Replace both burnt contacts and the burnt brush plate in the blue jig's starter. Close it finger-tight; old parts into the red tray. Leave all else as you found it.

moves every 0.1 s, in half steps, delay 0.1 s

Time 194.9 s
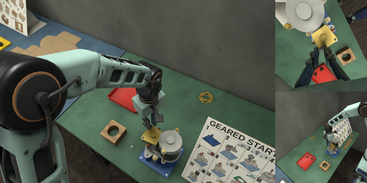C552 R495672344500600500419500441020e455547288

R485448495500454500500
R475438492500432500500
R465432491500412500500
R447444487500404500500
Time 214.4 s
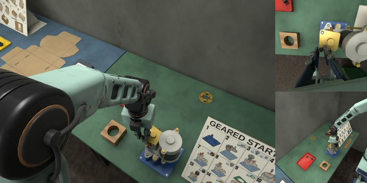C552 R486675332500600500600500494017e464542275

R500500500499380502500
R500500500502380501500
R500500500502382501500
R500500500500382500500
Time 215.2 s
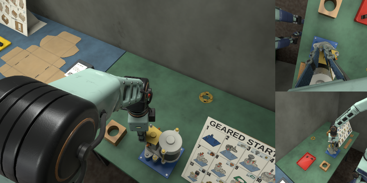C552 R486675332500600500484500599017e471543271

R500500500500398500490
R499500502500434500500
R500500500500474500500
hold
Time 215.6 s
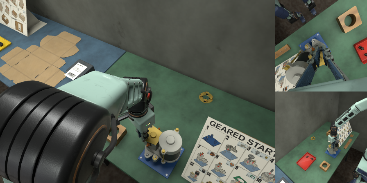C552 R486675333500600500438500578010e474544270

R500500500499504502500
R500500500500534500500
R500500500500574500500
R500500500500602500500
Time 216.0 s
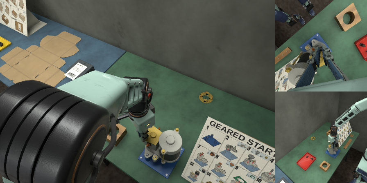C552 R486675333500600500453500588010e473544271

R500500500498612499500
R500500500499616497500
R500500500499618497500
R500502500500620500500
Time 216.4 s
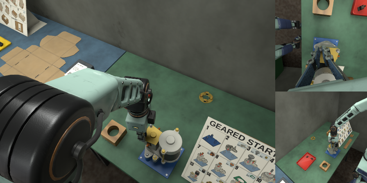C552 R486675332500600500535500594010e469543272

R499502502500618500500
R499502502498618499500
R499502502498620499500
R499502502501620498500
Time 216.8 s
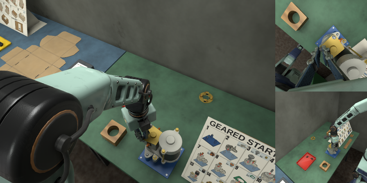C552 R486675332500600500595500531010e466543274

R501502503501620498500
R501502503500618500500
R501502503500618500500
R501502503499618497500
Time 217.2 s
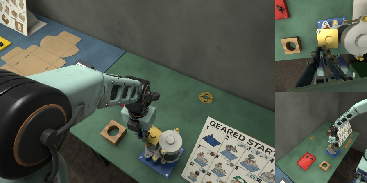C552 R486675332499600500577501436009e462542276

R502502501499618497500
R502502501501620498500
R502502501501618498500
R502502501500620500500
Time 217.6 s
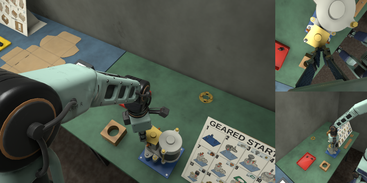C552 R486675332500600500509500400009e459542277

R502502501498620499500
R502502501499618497500
R503502499499616497500
R503502499501612498500
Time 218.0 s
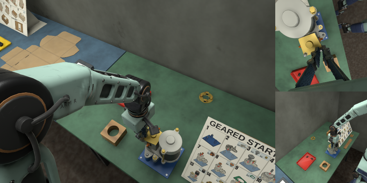C552 R486675333500600500420500440009e455543279

R503502499500602500500
R503502499498566499500
R503502499498524499500
hold
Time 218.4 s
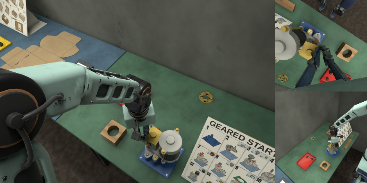C552 R486675333500600500401500486009e453543280

hold
R501502498500500500510
R501502498500500500507
hold
